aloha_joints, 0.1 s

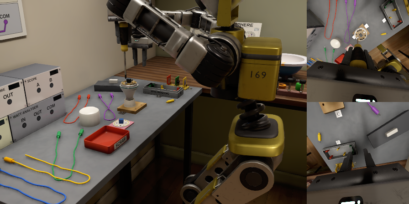R joints 103 57 -95 98 -82 94 -42, 456 -288 145, 0 0 -100, 99 -12 0, 34. L joints 121 -4 -95 62 -59 98 6, 431 -72 289, 0 -1 -100, -88 -48 0, 31. Torso joints 337. Base. Camera -73 1011 496, 31 -88 -36, -94 -33 -1
[2.120, -0.067, -1.655, 1.081, -1.029, 1.716, 0.100, 0.29, 1.795, 0.993, -1.664, 1.704, -1.437, 1.647, -0.735, 0.31, 0.337, 0.000, 0.000, 0.000]

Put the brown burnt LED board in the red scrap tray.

[2.114, -0.067, -1.642, 1.079, -1.039, 1.724, 0.017, 0.00, 1.795, 0.993, -1.664, 1.705, -1.437, 1.647, -0.735, 0.31, 0.337, 0.000, 0.000, 0.000]
